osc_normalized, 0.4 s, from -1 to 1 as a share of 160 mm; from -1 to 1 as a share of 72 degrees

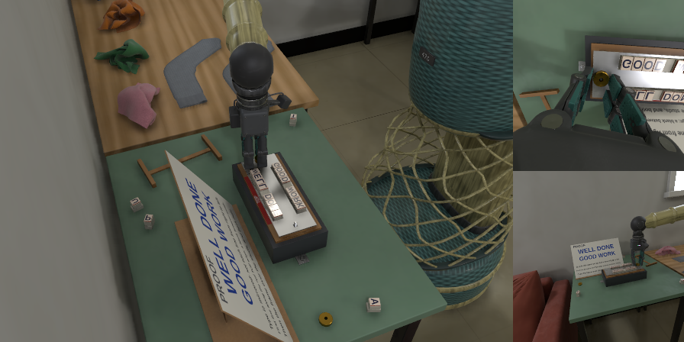R 713 110 88, 0 1 -100, 23 97 1, 30. Camera 973 863 822, -24 -67 -70, -94 35 -2

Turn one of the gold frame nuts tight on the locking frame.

[-0.016, -0.025, 0.000, 0.000, 0.000, -0.329, 0.69]
